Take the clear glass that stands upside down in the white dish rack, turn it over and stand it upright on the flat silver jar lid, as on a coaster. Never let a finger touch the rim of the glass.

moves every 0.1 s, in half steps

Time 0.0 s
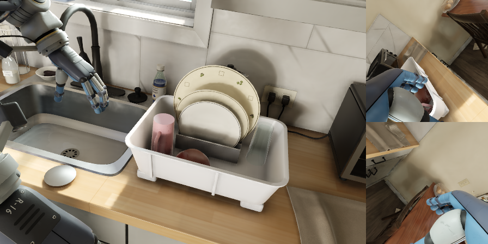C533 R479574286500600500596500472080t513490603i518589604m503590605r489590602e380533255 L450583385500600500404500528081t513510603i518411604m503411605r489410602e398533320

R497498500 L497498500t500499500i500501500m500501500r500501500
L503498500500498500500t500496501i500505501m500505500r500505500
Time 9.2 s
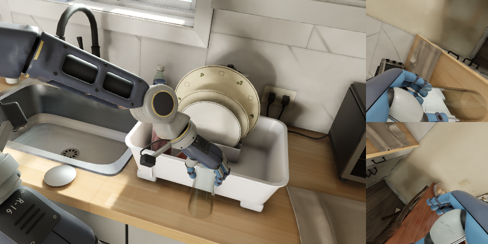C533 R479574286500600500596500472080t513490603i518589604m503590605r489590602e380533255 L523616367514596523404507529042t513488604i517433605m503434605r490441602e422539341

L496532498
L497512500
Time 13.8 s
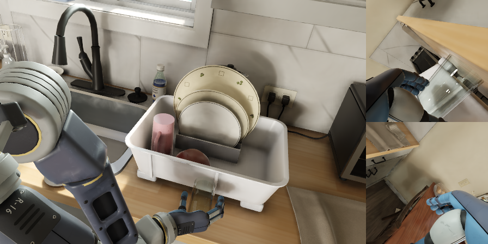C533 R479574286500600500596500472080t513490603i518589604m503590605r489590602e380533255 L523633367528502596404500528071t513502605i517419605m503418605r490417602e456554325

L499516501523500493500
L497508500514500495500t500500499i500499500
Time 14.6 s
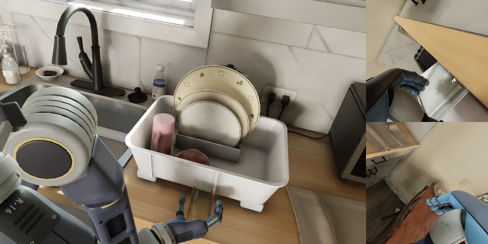C533 R479574286500600500596500472080t513490603i518589604m503590605r489590602e380533255 L523636367528489596404500528068t513500604i517421605m503420605r490420602e463560325

L500498506t500494500i500506500m500504500r500505500
Lt500494500i500506500m500505500r500505500
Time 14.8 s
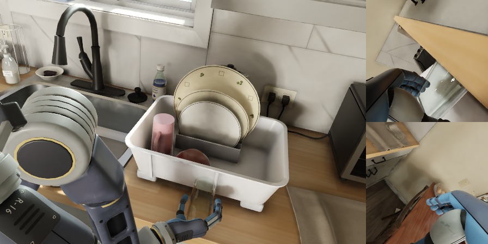C533 R479574286500600500596500472080t513490603i518589604m503590605r489590602e380533255 L523636368528489596404500528061t513497604i517424605m503422605r490423602e463560325

Lt500494500i500506500m500505500r500505500
Lt500494500i500506500m500505500r500505500
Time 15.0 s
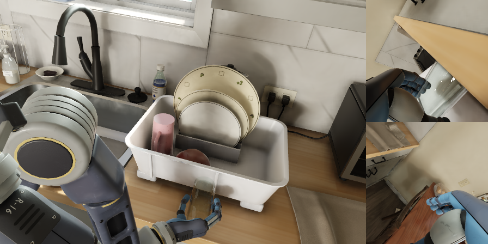C533 R479574286500600500596500472080t513490603i518589604m503590605r489590602e380533255 L523636368528489596404500528054t513493604i517428605m503425605r490426602e463560325

Lt500495500i500506500m500505500r500505500
Lt500495500i500501500m500505500r500505500
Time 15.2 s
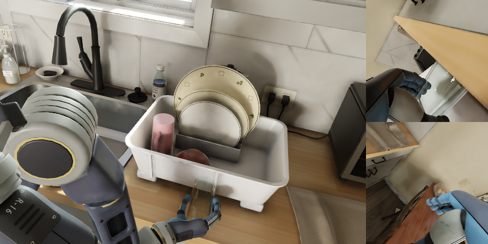C533 R479574286500600500596500472080t513490603i518589604m503590605r489590602e380533255 L523636368528489596404500528050t513491604i517429605m503428606r490429602e463560325

Lt500501500m500505500r500505500
Lt500499500i500501500m500501500r499500500
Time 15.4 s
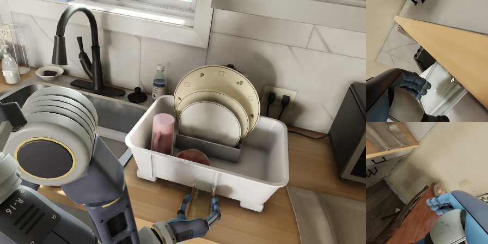C533 R479574286500600500596500472080t513490603i518589604m503590605r489590602e380533255 L523636368528489596404500528051t513492604i517429605m503430606r490431602e463560325

Lt501482498i500511500m500504499r500502500
Lt502466492i500519498m500508498r500504500
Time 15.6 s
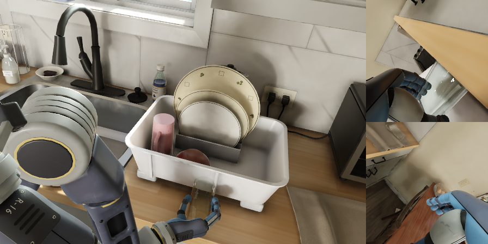C533 R479574286500600500596500472080t513490603i518589604m503590605r489590602e380533255 L523636368528489596404500528048t513490604i518430605m503430605r489430602e463560325

Lt504459486i500524495m500512497r501506499
Lt504460487
Lt504460486i499526495m501514497r500507499
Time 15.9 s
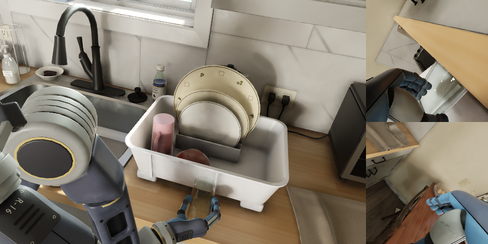C533 R479574286500600500596500472080t513490603i518589604m503590605r489590602e380533255 L523636368528489596404500528046t513489604i518430605m503430605r490430602e463560325

L497500500
hold
hold
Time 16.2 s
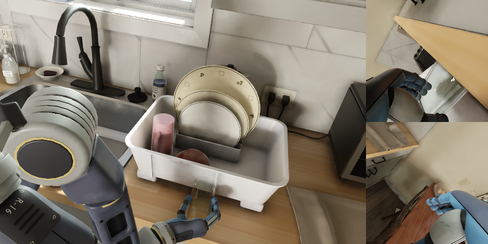C533 R479574286500600500596500472080t513490603i518589604m503590605r489590602e380533255 L523636368528489596404500528046t512489605i517430605m503430605r489431602e463560325

L497494500
L497486500497498497500
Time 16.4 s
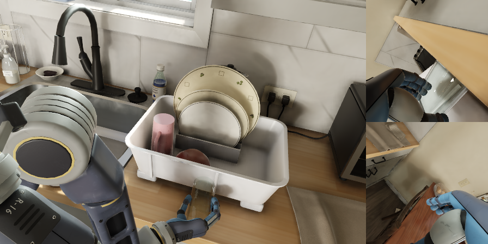C533 R479574286500600500596500472080t513490603i518589604m503590605r489590602e380533255 L523635368527490596404500527046t514489605i517430605m504431605r489431602e463560325

L492478497493494490500
L486470494487488482500e484486506
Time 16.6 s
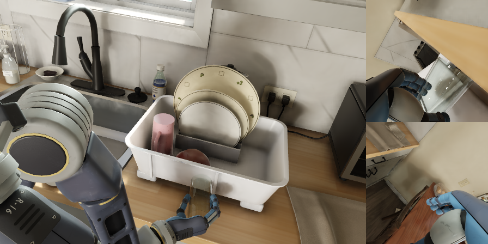C533 R479574286500600500596500472080t513490603i518589604m503590605r489590602e380533255 L522633367524492597403505525046t515489605i517430605m504431605r489432602e462558324

L478466488479480471500e484486506
L470466484471472459500
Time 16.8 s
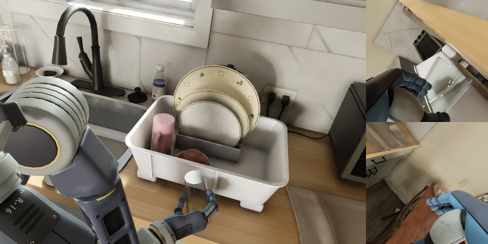C533 R479574286500600500596500472080t513490603i518589604m503590605r489590602e380533255 L519630366515498599403519515046t515489605i517430605m504431605r489432602e460557325

L458472487468468450500t500459485
L448476493470466443500e496496501
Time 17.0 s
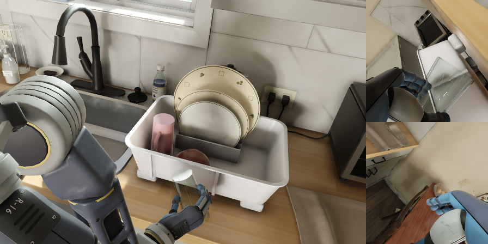C533 R479574286500600500596500472080t513490603i518589604m503590605r489590602e380533255 L514628365504508600408538500046t515489605i517430605m504431605r489432602e459555324

L436482504474466439500e500500503
L426484514479466435500
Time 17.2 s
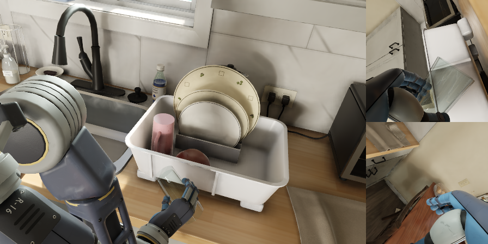C533 R479574286500600500596500472080t513490603i518589604m503590605r489590602e380533255 L507626366494518598420558484046t515489605i517430605m504431605r489432602e458555325

L418486520483466434500e500500497
L412490526486464434500
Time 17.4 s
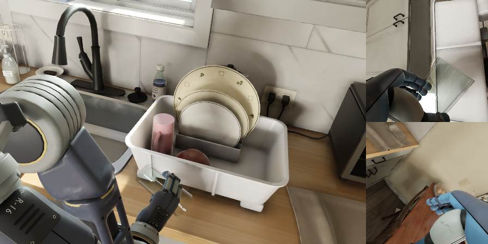C533 R479574286500600500596500472080t513490603i518589604m503590605r489590602e380533255 L498625368487526596439574471046t515489605i517430605m504431605r489432602e458555325

L411490527487464433500e490492501
L411490530487466433500t499459485m500512497r501506500e483486502
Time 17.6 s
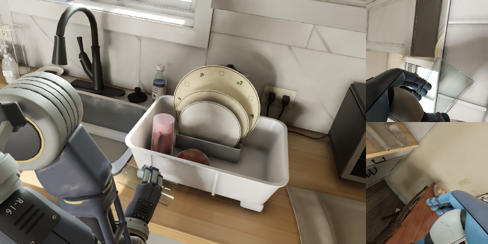C533 R479574286500600500596500472080t513490603i518589604m503590605r489590602e380533255 L488625371483535592464585461046t514489605i517430605m504431605r489432602e457554325

L411490530490466433500e479482500
L408490530496466433500e477482499
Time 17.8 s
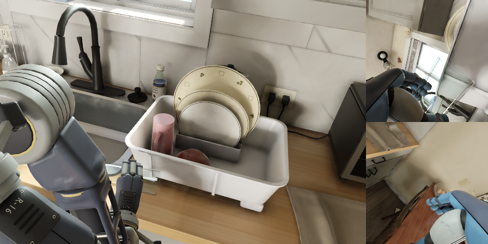C533 R479574286500600500596500472080t513490603i518589604m503590605r489590602e380533255 L479624374481542589490589456046t513489605i517431605m503431605r490431602e455552325

L410490529504466434500e483488499
L410492529511466435500e487492501
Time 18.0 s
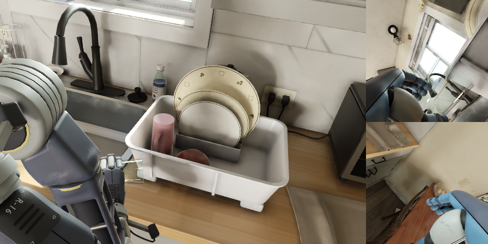C533 R479574286500600500596500472080t513490603i518589604m503590605r489590602e380533255 L469624377481545587518589458046t512490605i517431605m503431605r490431602e453551325

L408494527518466437500
L408494527524466437500
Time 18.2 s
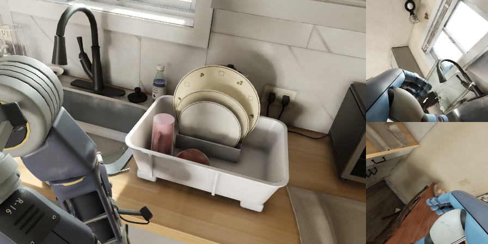C533 R479574286500600500596500472080t513490603i518589604m503590605r489590602e380533255 L459623379480542588543585469046t511490605i517431605m503431605r490431602e452550326

L410494529525464436500
L411494527527464437500
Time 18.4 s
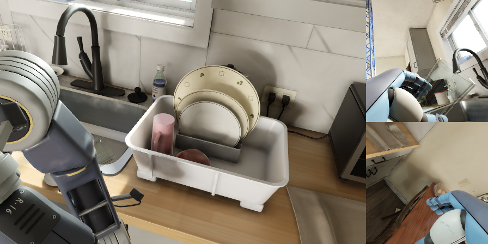C533 R479574286500600500596500472080t513490603i518589604m503590605r489590602e380533255 L450623382478539590565574484046t511490604i517431605m503431605r490431602e451550328

L415494529528466439500
L421496529530466440500
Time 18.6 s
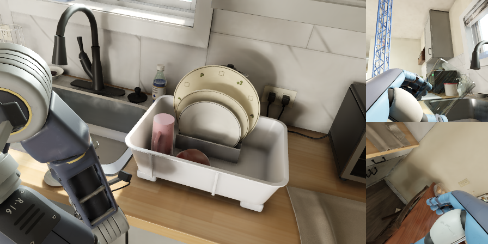C533 R479574286500600500596500472080t513490603i518589604m503590605r489590602e380533255 L441622386475534591581558501046t511490604i517431605m503431605r490431603e448548330

L432498532535466444500
L448502534539466448500t505459486i500524495
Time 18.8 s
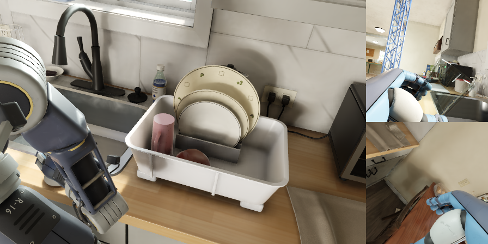C533 R479574286500600500596500472080t513490603i518589604m503590605r489590602e380533255 L434622389470527591590539518046t510490604i517431606m503431605r490431603e446548332

L463506537540466452500
L473510536540468458500
